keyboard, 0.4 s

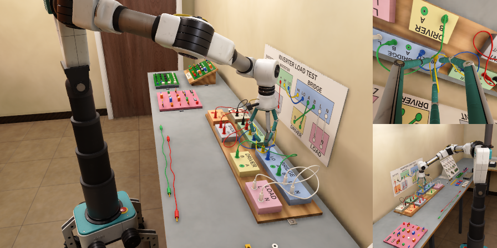R 305 606 981, 6 100 -4, 3 4 100, 26, tips 0 -19 200, 17 10 199, -17 10 200. Base. Camera 703, -1 47 88, 100 2 0

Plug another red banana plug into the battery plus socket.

> r38
